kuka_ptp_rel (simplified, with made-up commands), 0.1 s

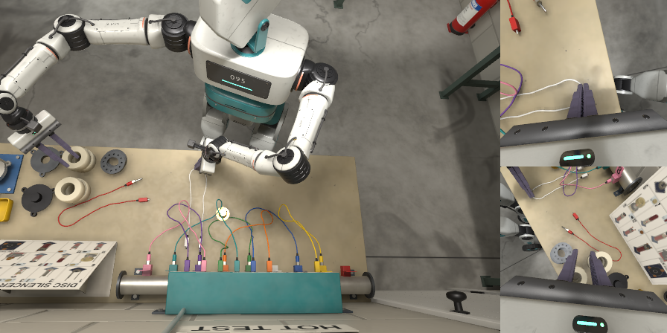R joints 88 70 -80 69 110 -88 -71, 509 -453 222, 15 40 -90, 94 -34 1, 30. L joints 97 1 -128 109 65 -36 45, 329 -87 16, 9 -34 -94, -97 -24 0, 2. Torso joints 355. Base. Camera 672 141 1214, -33 -2 -94, -32 94 9

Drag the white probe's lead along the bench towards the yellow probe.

R: PTP_REL {A1 -0.01, A2 -0.05, A3 -0.01, A4 -0.05, A5 -0.01, A6 0.01, A7 -0.01}
L: PTP_REL {A1 1.19, A2 -0.16, A3 1.41, A4 1.89, A5 0.67, A6 -1.30, A7 0.93}
L: GRIP(0.0)
